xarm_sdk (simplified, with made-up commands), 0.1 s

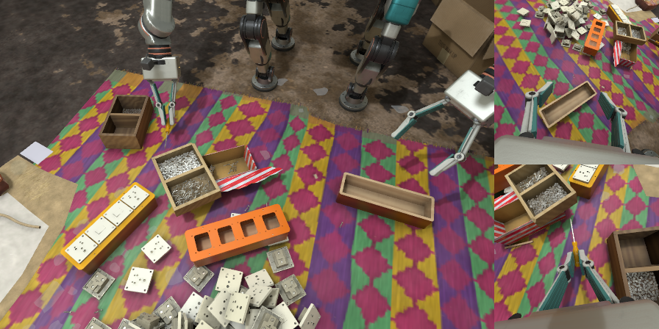R 475 -366 84, 50 19 -85, 37 -93 1, 11. L 504 295 226, 46 -45 -77, -71 -71 0, 104. Camera 1033 85 772, -55 -20 -81, -33 95 -1
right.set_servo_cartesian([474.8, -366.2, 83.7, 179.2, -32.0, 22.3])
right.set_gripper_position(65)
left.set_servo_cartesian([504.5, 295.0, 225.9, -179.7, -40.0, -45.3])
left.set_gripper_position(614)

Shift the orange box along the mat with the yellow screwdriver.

right.set_servo_cartesian([487.9, -358.0, 128.2, 175.0, -32.2, 33.4])
right.set_gripper_position(0)
left.set_servo_cartesian([504.4, 295.0, 225.8, -179.7, -40.0, -45.3])
